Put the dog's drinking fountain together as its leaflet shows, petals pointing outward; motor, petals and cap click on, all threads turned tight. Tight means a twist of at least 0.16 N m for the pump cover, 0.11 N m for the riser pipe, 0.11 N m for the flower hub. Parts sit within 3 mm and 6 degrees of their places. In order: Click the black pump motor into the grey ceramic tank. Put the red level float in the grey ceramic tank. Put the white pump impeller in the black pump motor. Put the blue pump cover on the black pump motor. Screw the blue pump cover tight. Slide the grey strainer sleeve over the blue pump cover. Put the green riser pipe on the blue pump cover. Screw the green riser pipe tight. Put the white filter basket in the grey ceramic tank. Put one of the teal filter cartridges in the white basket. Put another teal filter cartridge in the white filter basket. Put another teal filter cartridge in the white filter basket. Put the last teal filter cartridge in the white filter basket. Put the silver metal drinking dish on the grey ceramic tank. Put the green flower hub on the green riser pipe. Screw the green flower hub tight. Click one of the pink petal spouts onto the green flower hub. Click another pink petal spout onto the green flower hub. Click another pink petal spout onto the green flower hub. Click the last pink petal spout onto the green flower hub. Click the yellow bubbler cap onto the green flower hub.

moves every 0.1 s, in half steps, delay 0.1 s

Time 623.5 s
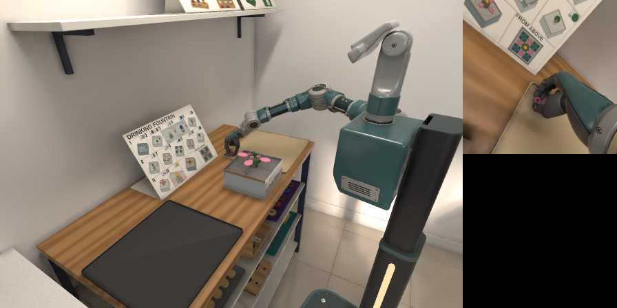C528 R493664550499600499411500546010t516534625i524559625m506559626r490541566l478539560e593587534

Rt500503499i499499500m500498499
Rt501507498i499499499m500497499r500500499l500500498
Rr500500497
Ri499498499m500496499l501500497
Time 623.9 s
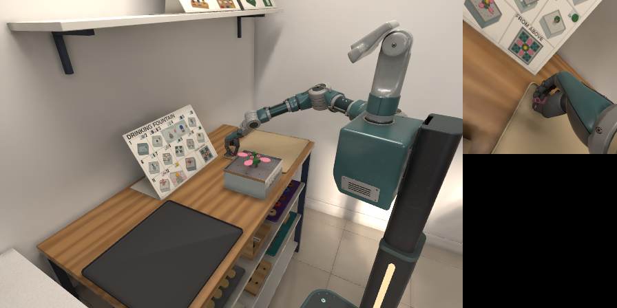C528 R493664550499600499411500546009t515534625i524557626m506558626r490541566l478539560e593587534

Ri499497499r500500497
Rl501501498
hold
R501500498
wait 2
R503472495e500480500
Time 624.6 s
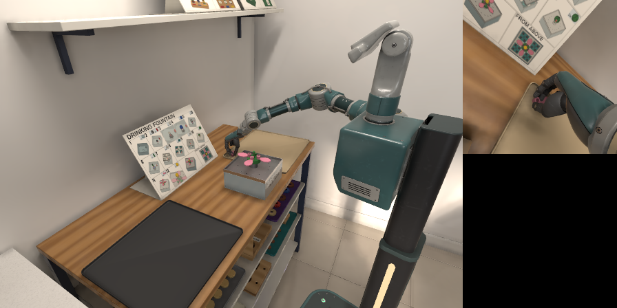C528 R493664550499600499411500546008t516535625i524557626m506558626r490541562l479540556e593587534

R506442488500502500500e509464502
R512418473500506500500
R520416452500508500500
R527420438500512500500
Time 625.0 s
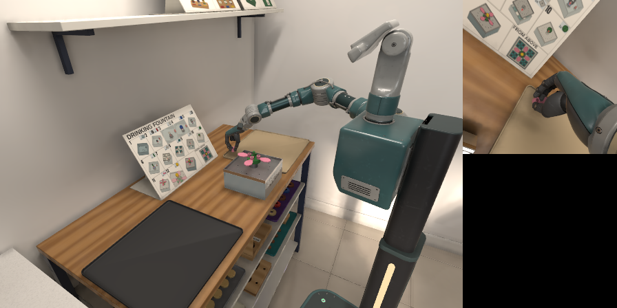C528 R494654548499600499412500548008t516535625i524557626m506558626r490541562l479540556e596580534

R534434424500514498500e524448498
R538446415500516498500
R539454411500516498500
R540462408500518498500
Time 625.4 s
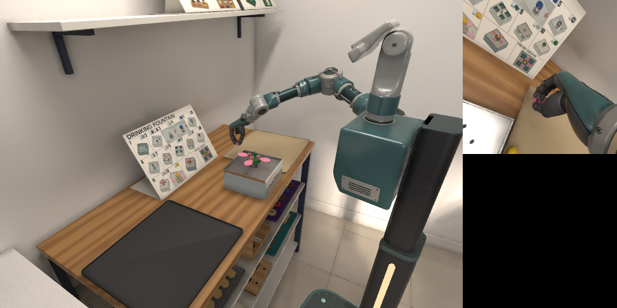C528 R500641536499600499416500555008t516535625i524557626m506558626r490541562l479540556e602569534

R542466406500518500500e502464489
R541468404500518500500e495462487
R541468404500518498500e488464484
R540472407500518498500e479470482
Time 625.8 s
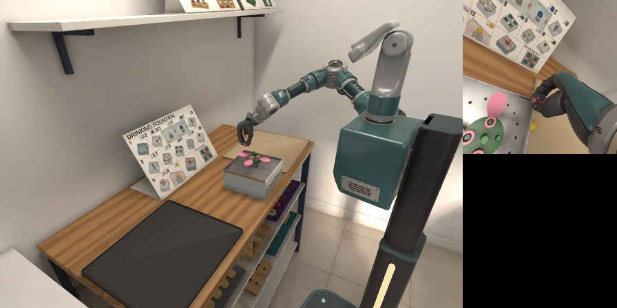C528 R510632515499600500425499567008t516535625i524557626m506558626r490541562l479540556e603562532

R539478411500516498500e477470481
R531488429500512498500
R521498450500508498500t499506498r500501499l500500499
R510504473
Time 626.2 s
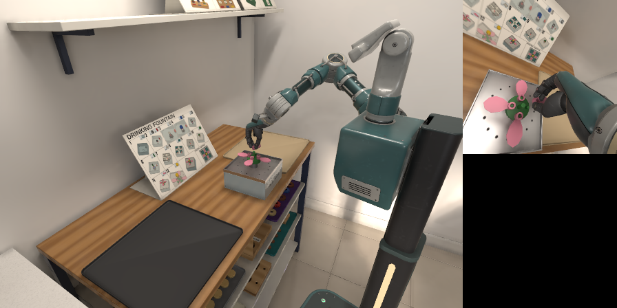C528 R518627498499600500433499575008t516535625i524557626m506558626r490541562l479540556e599555529

R504502489500502498500
hold
hold
hold
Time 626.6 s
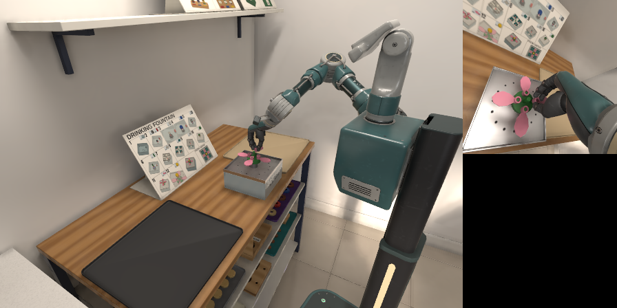C528 R520628495500600500435500576008t515535625i524557626m506558626r490542561l479540555e597555528

hold
R497502497504498499500
R497506497505496497500
R497512495505496497500
R499514496
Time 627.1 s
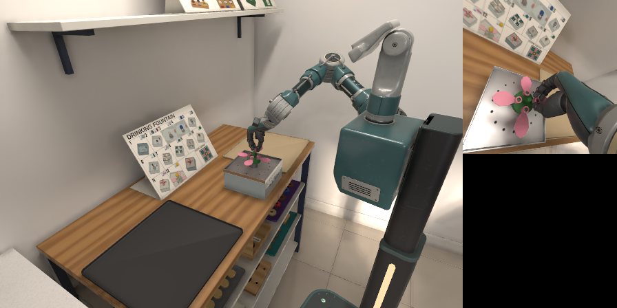C528 R519629495501600502434499575008t515535625i524557626m506558626r490542561l479540555e596555527

R501514498
R501514498
hold
hold
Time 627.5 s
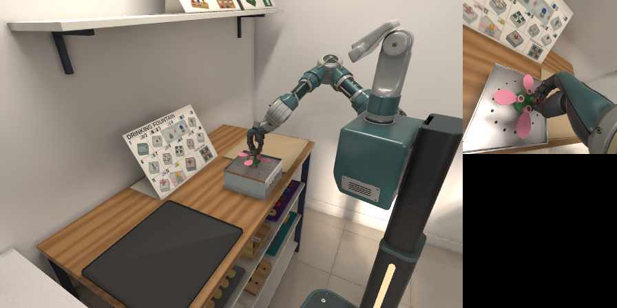C528 R519632495502600503433499575008t515535625i524557626m506558626r490542561l479540555e595556527

hold
R500502498
R500506498502502500500
hold
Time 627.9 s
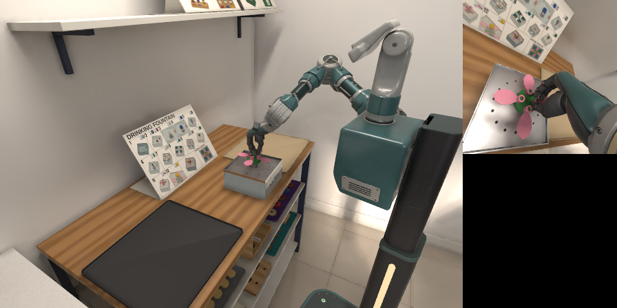C528 R519632495502600503433499575008t515535625i524557626m506558626r490542561l479540555e594557527

hold
Rt501506499m500496498
hold
Rt501504499i500499500m500497499
R501498496t500502499m500499500
Rt500500499i500501500m500501500
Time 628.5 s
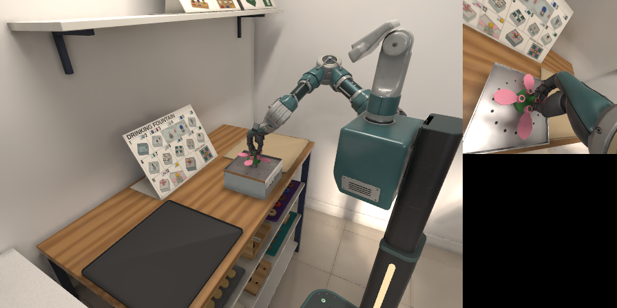C528 R519633495502600504434498575008t515534625i524557626m506558626r490542561l479540555e594557527

R499498496t500499500i500501500m500501500
Rt500498500i500502500m500502500
Rt500497500i500503500m500503500
Rt500495500i500505500m500506500r500500501l500500501
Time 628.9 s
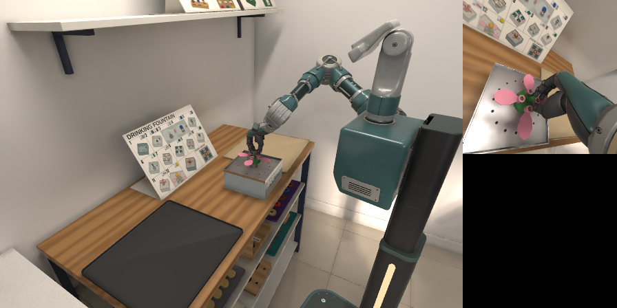C528 R519632495502600504434498575012t515532625i524559626m506560626r490542561l479540555e594557527

Rt500496500r500500502l500500502
Rm500502499l500499503
Rt500505500i500494500m500493499r500499504l500499504
R501500496m500494499
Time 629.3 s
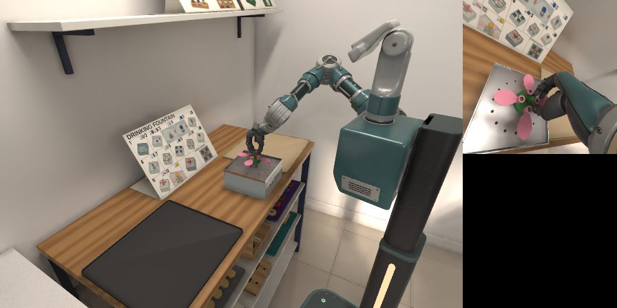C528 R519632495502600504434498575019t515530624i524563626m506565626r490541562l478540557e594557527

Ri500493500m500495500
Rt501500500i500493500m500499500
Rt501502499i500498499
Rt501506498i499498498m500498498r500500499l501500498
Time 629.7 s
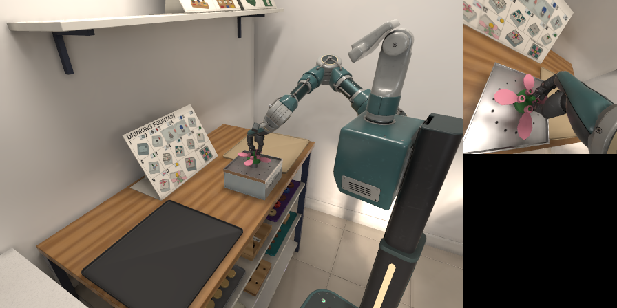C528 R519632495502600504434498575009t515533625i524556627m506559626r490540566l478539560e594557527

Rm500498499r500500497
Ri499497499l501500497
Rr500500497
Rm500497499r500501498l500501498
